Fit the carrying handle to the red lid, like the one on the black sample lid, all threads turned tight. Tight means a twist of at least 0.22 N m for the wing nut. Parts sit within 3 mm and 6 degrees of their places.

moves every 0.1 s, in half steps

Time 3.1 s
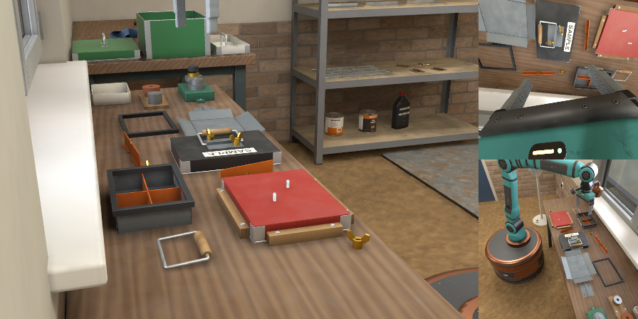C520 R479536539500600500556500417110

R502498500
R504502492500496500500
R505506478500492500460
R507518450500482500460
R508532422500472500460
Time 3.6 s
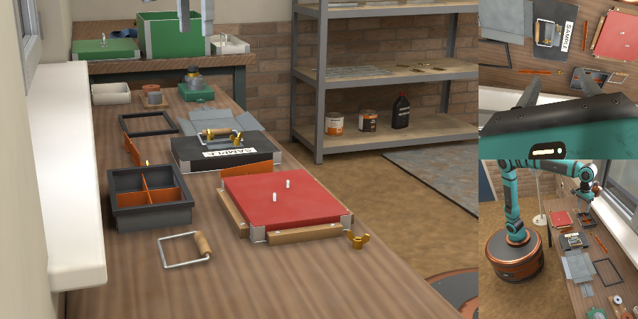C520 R479538535500600500561500421060

R508548396500464500466
R511556378500460502500
R511560370500458502500
R513560366498458500500
R511560366498458500500
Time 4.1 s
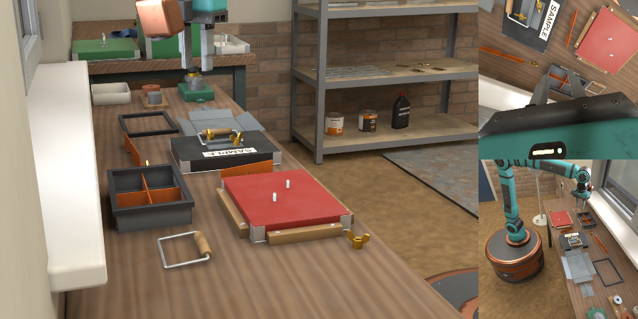C520 R481551508500600501583500443036

R511562366498458500500
R511562366498458500500
R511562366498458500500
R511560366498458500500
R511562366498458502500
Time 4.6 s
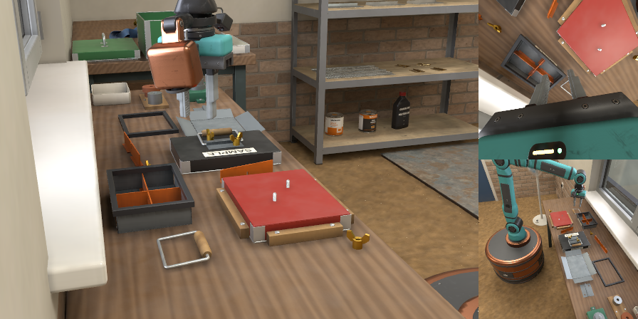C520 R483565479501600501596500473036

R511562368498458502500
R511566368498458500500
R509570372500458500500
R509578378500458500500
R508582400498458500500
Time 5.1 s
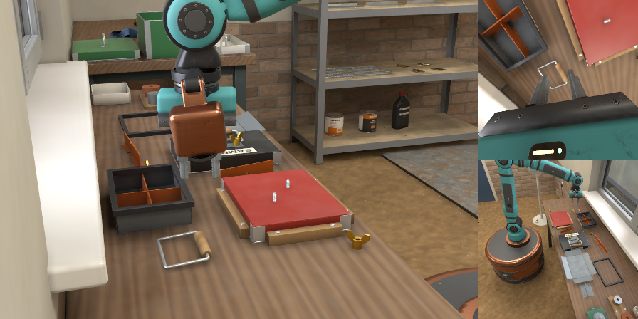C520 R484581451500600501600500504036

R506582426498460500500
R505572456498466500500
R503554478498476500500
R502530492498486500500
hold
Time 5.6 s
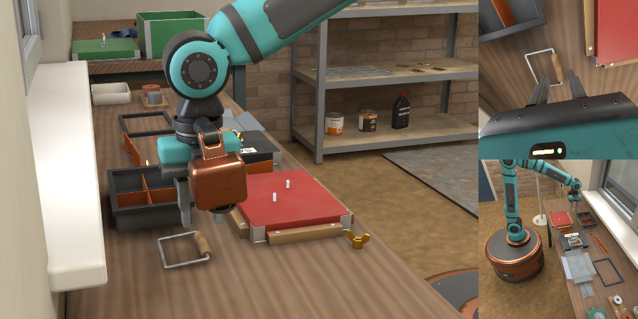C520 R485594443500600500597500525036

hold
R502498500
hold
hold
hold
hold
R504496500
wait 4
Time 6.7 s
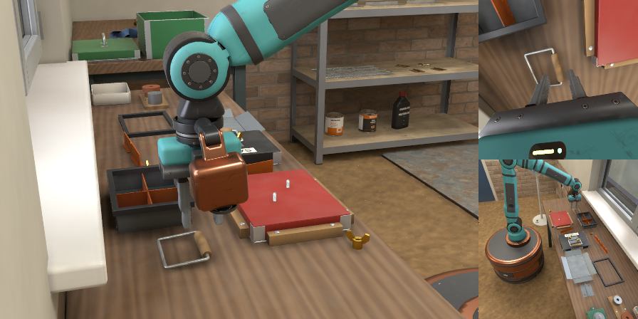C520 R485594443500600500597500525036

R502510500
R502524500
R502538500
R500542500
R502536500
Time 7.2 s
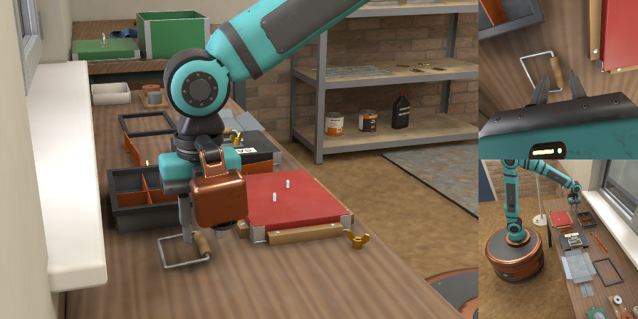C520 R485601443501600500597500525036

R502526500
hold
R502504500
hold
R502498500500500500464
R502498500
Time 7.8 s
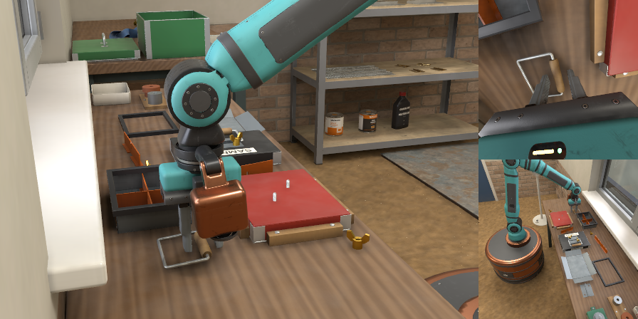C520 R485604443500600500597500525036

hold
hold
hold
hold
R502482500
R502462500
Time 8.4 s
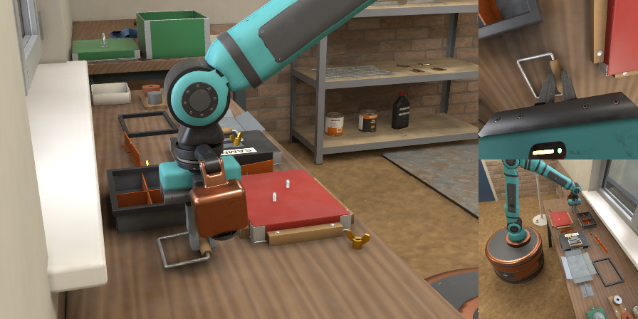C520 R485603443501600500597499525015

R510426506
R522402515
R549398539
R579416562
R602448582
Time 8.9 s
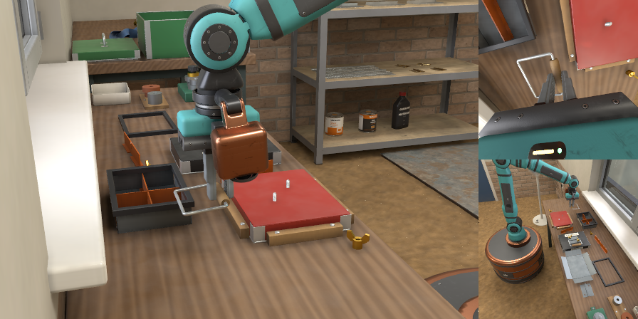C520 R494585451500600499597500525015

R614470589
R618488593
R618496595
R618506595
R614514591
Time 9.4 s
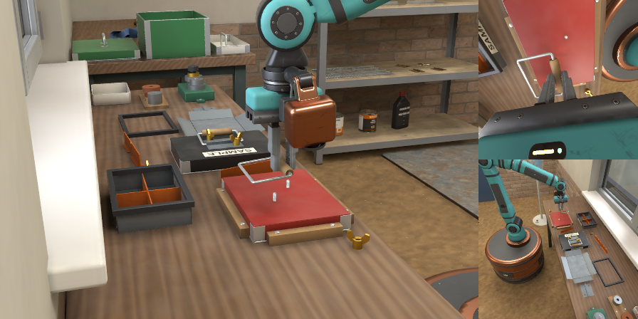C520 R519583471500600499597500525015

R598526578
R579534562
R549538539
R526534521
R508522506
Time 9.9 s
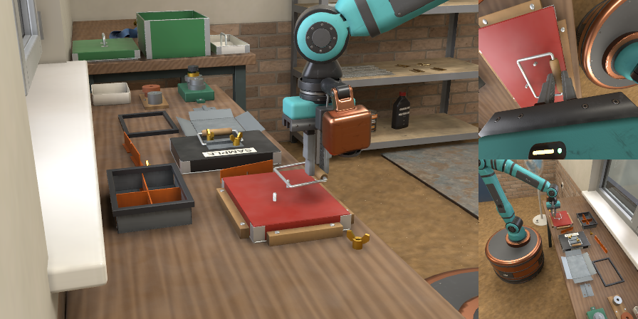C520 R532590481500600500597500525015

hold
hold
hold
R502506502
R502514502
R502522502
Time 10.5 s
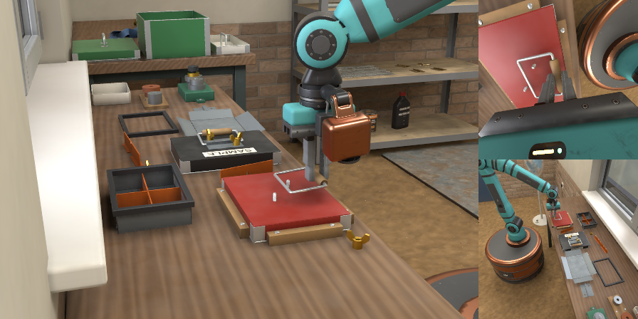C520 R532593481501600500597499525015

R502522500
R502518500
R502510500
R500504500
R500500500500502502514
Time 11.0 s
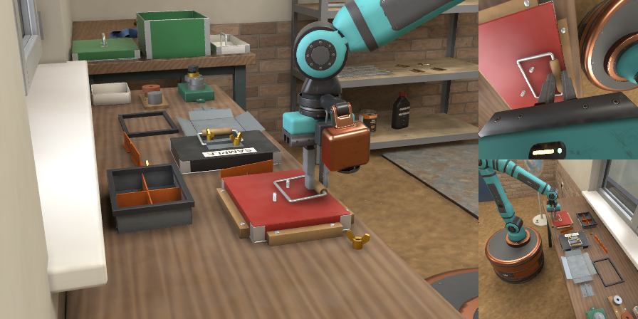C520 R532596481501600500597499525018

hold
hold
hold
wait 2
R502482500
R500464506
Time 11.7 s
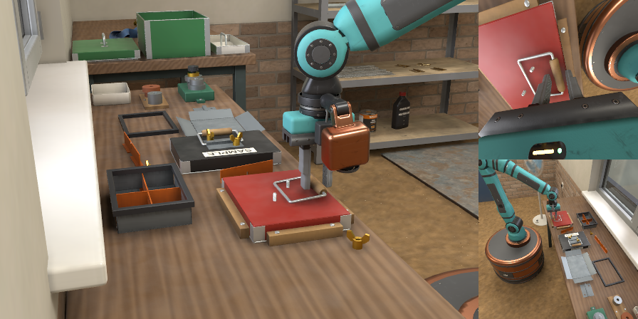C520 R532595481500600500597500524029

R493440528
R483430558
R468438593
R459458621
R453480639
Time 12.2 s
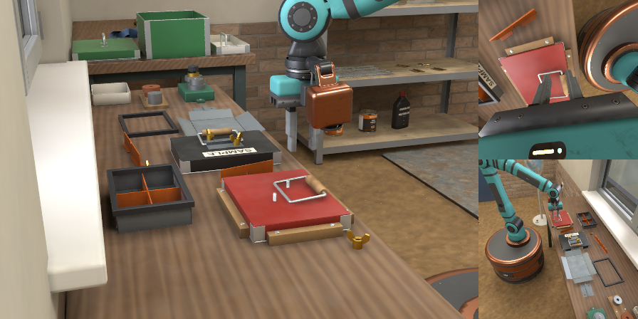C520 R526583498500600499597500524029

R453492645502502500500
R451498645
R453498645502502500500
R451500645
R453500645502502500500
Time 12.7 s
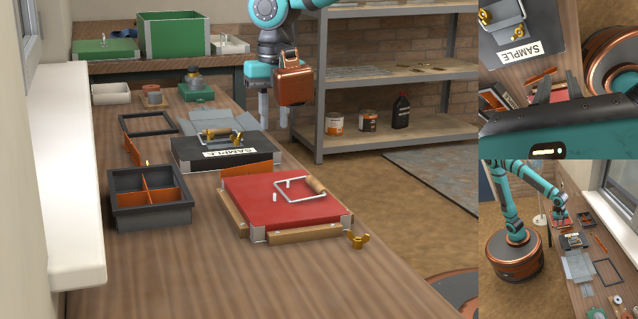C520 R515582529500600499597500523029

R453500645
R453498645
R451498645502502500500
R451500643
R451500643
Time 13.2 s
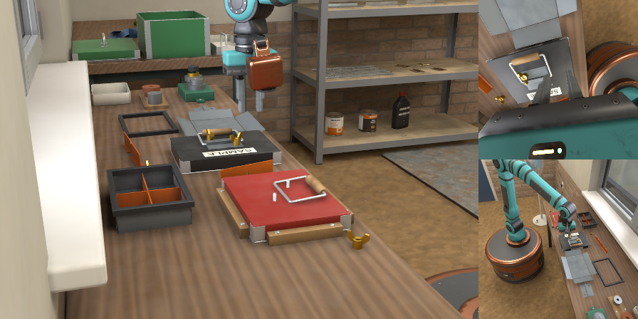C520 R505582561500600499598500522029

R453500643502502500500
R453498643
R453500643
R453500643
R451500643502502500500
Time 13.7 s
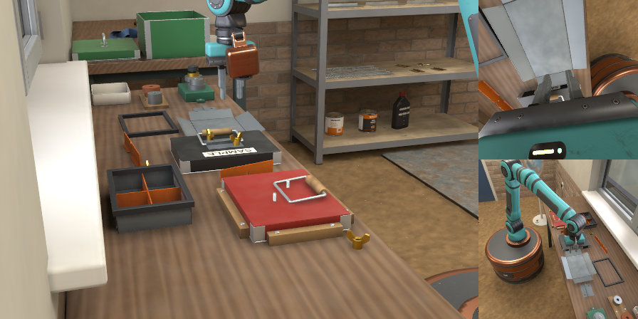C520 R494583592500600499598500521029

R451498643
R453498643
R453498643
R453502641502502502500
R453512639
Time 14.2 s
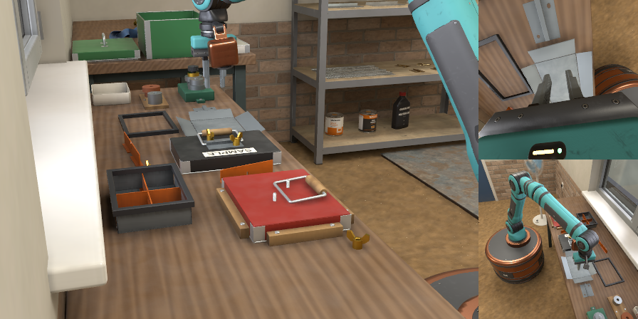C520 R483583624500600499598500520029

R455522633
R463540611502502500500
R472552581
R487552546
R496540520
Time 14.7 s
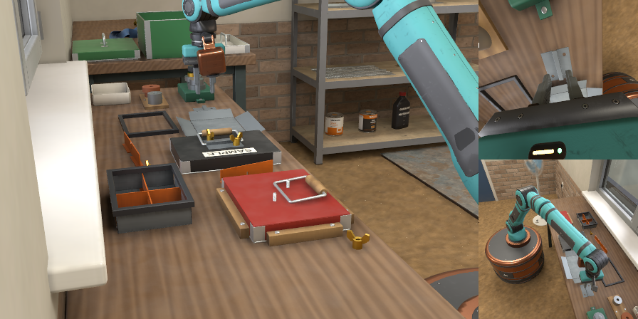C520 R476593644500600500598500519029

R500520504
hold
R502498498
hold
hold
R502510498
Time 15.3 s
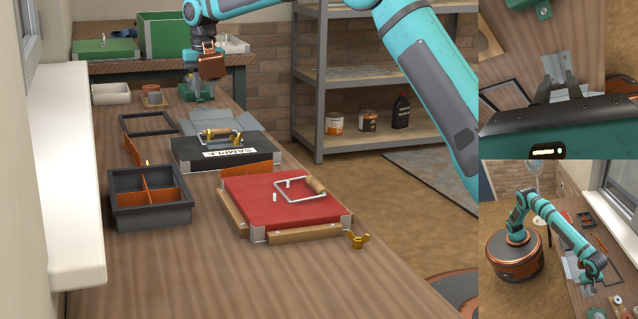C520 R476595644500600500598500519029

R504524496
R504536496
R504538498
R502532498
R502524498
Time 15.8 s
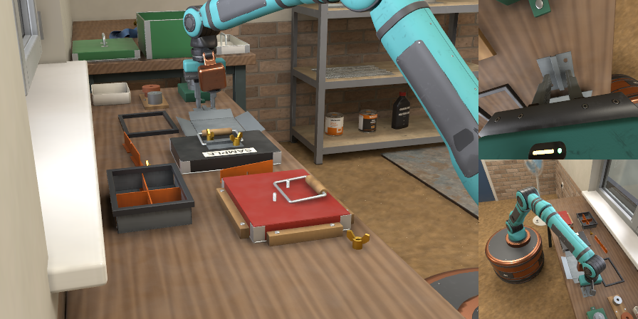C520 R476603643500600500598500519029

R502512498
hold
R502498500
R502498500500500500471
hold
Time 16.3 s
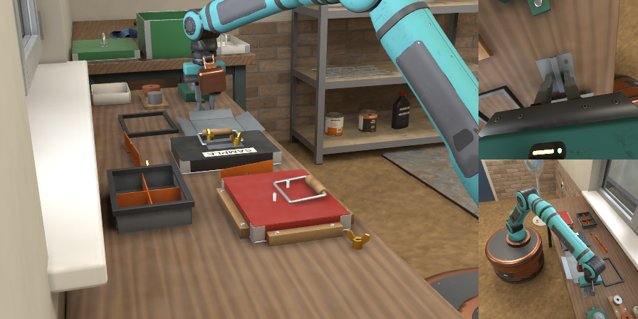C520 R476604643500600500598500519013

hold
R502496500
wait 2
R502482500
R502462498
R504426490
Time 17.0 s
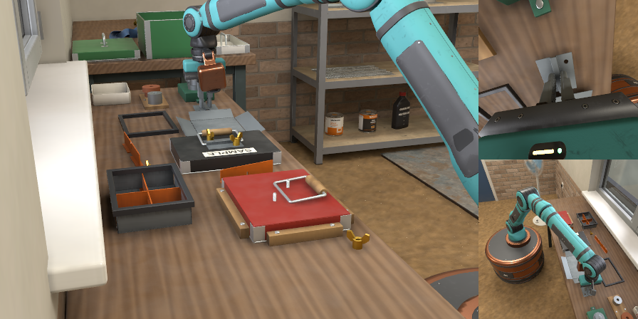C520 R476600643500600500598500519011

R509400472
R518398436
R526416399
R535448369
R539470357498498500500
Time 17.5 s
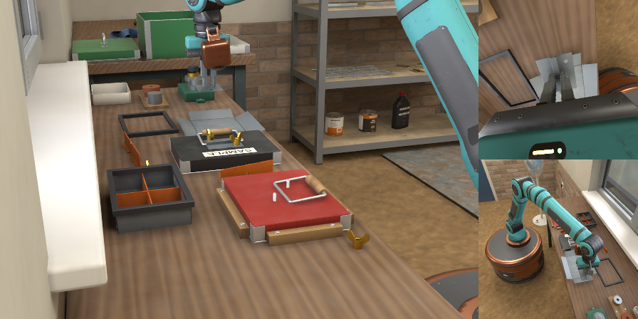C520 R481583625500600501598500519011

R540488353
R540494353498498500500
R540496349
R540496349
R540496351498498500500
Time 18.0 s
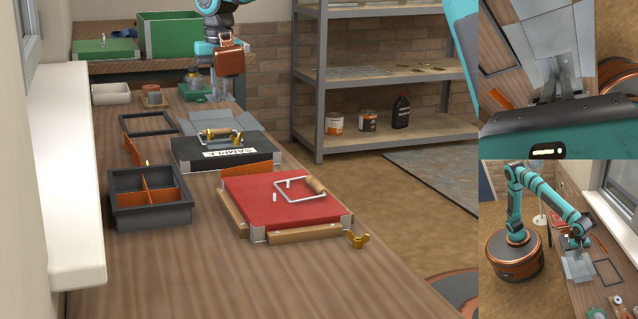C520 R489583592500600501598500520011

R540498351
R540496353
R540496351
R540496351500498500500
R540496351
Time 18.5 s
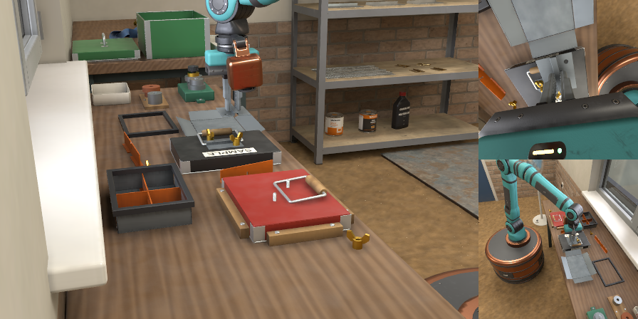C520 R497583560500600501598500521011

R540496351
R540496351498498500500
R538496351
R538496351
R538496351
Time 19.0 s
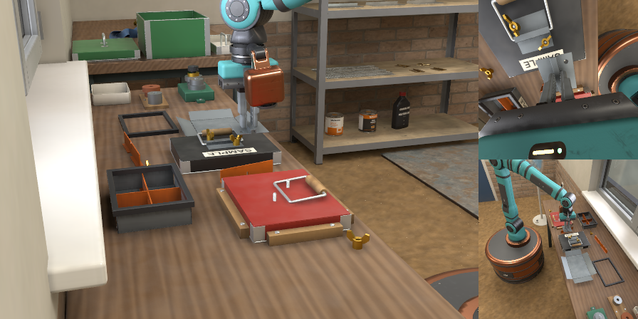C520 R505583527500600501597499522011

R538496351498498500500
R538498351
R538498351
R540504353
R537508357498498502500
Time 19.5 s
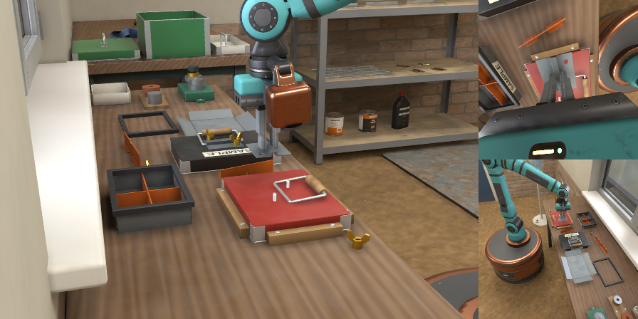C520 R513583494500600501597499523011

R533522375
R524532399
R515538438
R507534470
R502522492
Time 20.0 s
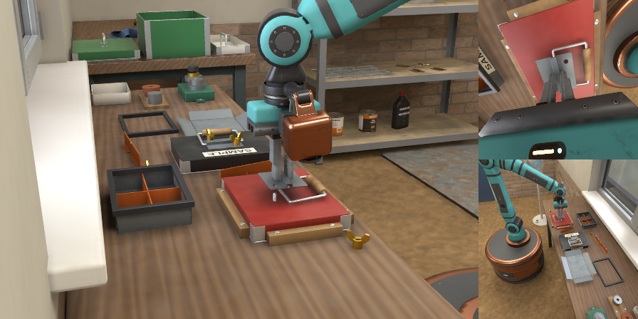C520 R517591478500600500597500524011

hold
hold
hold
R502500500500498500500
R502504500
R502508500
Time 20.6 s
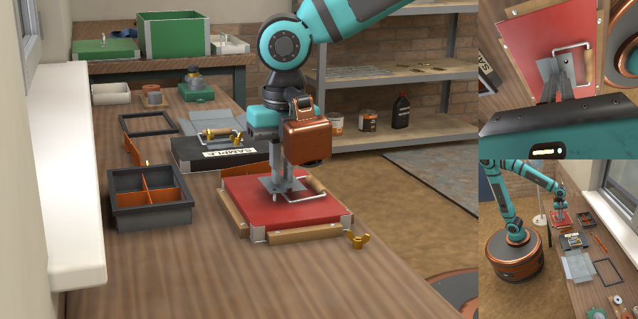C520 R517592478500600500597500525011

R502508500500498500500
hold
hold
R502500498
hold
R502506498
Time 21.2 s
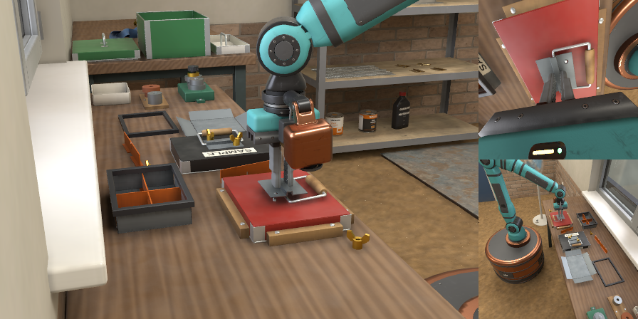C520 R517594477500600500597500526011

R502510500
R502516500
R502514502
R502508500
R502502500
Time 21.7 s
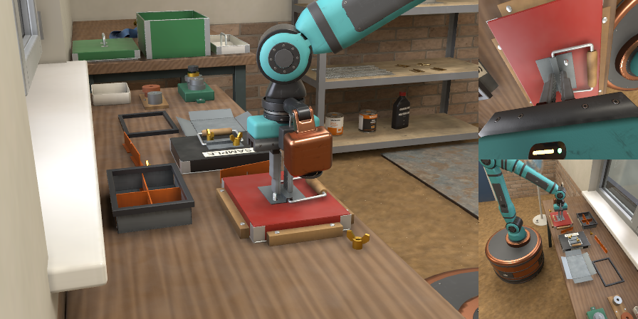C520 R517596477500600500597500526011

hold
hold
hold
R502500500500500500513
hold
hold
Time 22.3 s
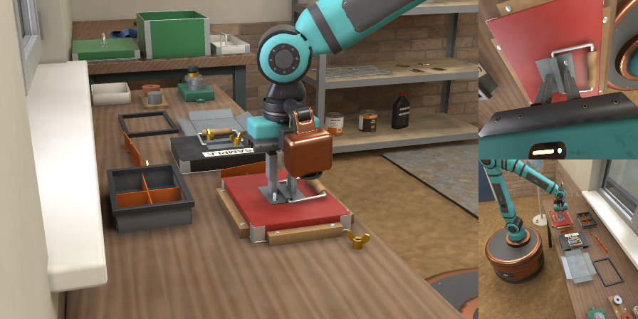C520 R517597477500600500597500526024

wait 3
R502482500
R498464502
R480440516
R453426533
R423436556500498500500
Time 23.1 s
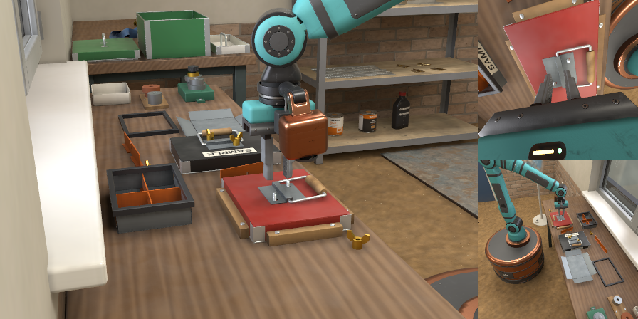C520 R514588480500600500597500526024

R398454574
R384478583500496500500
R380490587500496500500
R380496587502494500500
R380498587
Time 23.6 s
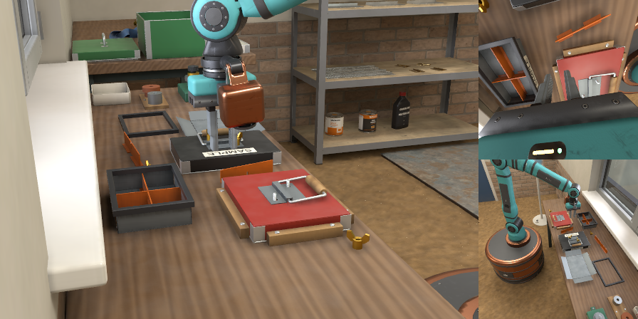C520 R490583497501600499596500528024

R380498585502496502500
R380502585500496502500
R382508583500494502500
R386518581
R404532568502496500500
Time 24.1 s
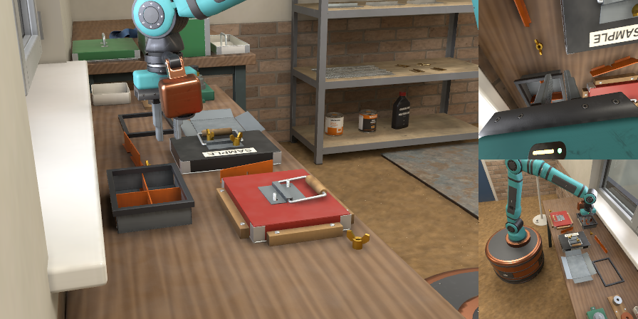C520 R463584516500600499595500532024

R429544552502496500500
R459546529
R484536514
R498518504
R502506500500500502500
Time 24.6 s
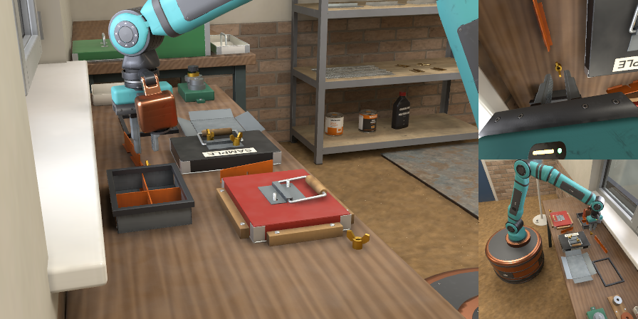C520 R453593523501600500594499534024

hold
hold
hold
R504508500500498500500
R504518500500496500500
R504528500
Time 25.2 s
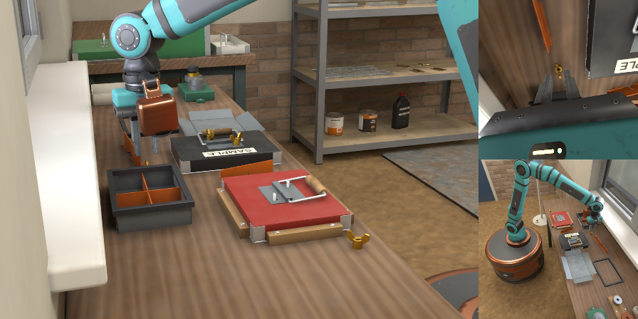C520 R453595523500600500594500535024

R502530500
R502526500
R502518500
R502508500
hold
